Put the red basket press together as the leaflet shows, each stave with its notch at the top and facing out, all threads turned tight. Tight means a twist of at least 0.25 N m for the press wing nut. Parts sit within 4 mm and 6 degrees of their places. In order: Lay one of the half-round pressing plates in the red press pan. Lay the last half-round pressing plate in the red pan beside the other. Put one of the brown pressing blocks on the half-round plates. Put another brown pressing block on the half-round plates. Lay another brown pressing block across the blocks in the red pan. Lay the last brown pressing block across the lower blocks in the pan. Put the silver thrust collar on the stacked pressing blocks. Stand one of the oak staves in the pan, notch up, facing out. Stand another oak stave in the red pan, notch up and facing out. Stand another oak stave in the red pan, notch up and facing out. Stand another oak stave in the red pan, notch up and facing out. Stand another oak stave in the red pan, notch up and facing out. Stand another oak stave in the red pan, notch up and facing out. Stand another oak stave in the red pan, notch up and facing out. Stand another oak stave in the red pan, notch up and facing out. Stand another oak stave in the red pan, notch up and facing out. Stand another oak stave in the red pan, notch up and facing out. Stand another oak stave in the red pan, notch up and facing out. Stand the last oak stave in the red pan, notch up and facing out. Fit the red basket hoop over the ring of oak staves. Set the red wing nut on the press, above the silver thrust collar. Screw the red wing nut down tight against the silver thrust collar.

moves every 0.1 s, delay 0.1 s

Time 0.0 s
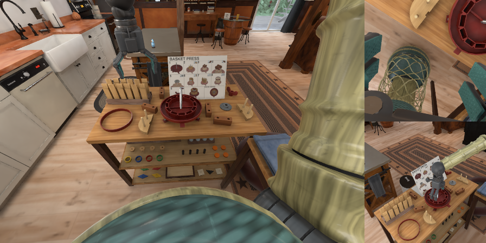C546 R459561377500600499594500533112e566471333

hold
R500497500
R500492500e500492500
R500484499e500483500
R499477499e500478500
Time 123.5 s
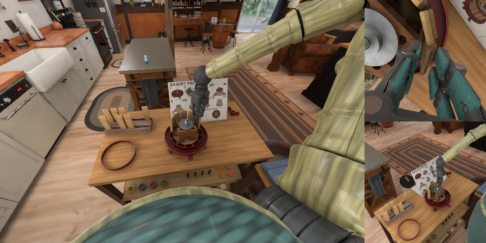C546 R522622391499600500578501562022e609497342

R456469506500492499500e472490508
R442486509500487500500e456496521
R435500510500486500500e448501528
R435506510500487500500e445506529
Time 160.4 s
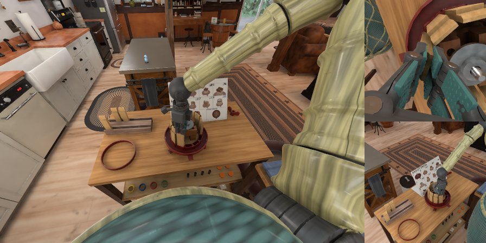C546 R500625357500600499537501593008e594494348

R500505500e501505504
R500506499
R500506499
R499505500
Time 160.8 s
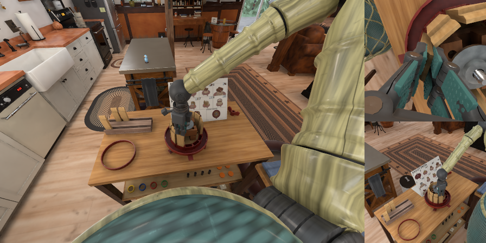C546 R500628357499600499537501593008e594496350

R499505500
R500505499
R500505499
R500505499
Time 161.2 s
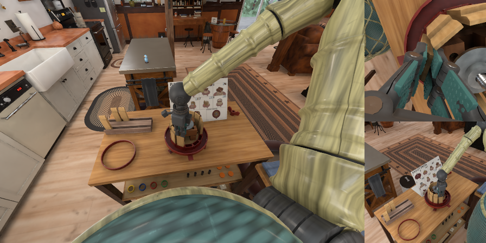C546 R500631357500600499537501593008e592496351

R499506500
R499500500
hold
hold
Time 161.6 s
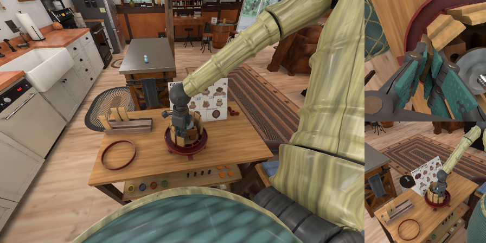C546 R500631357500600499537501593008e592496351

R500500499
hold
hold
R500500500499500500514
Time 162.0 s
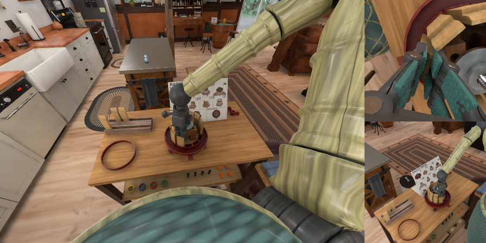C546 R500631357500600500537501593008e592496351

hold
hold
hold
R499496500
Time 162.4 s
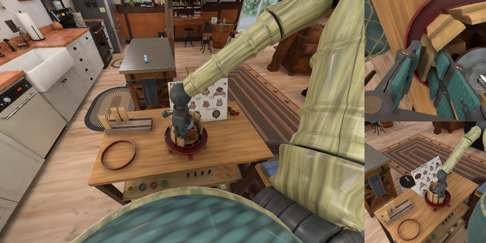C546 R500631357500600499537501593022e593496351

R499489500
R496478502
R489465506e507491489
R477462513500499500508e497493495
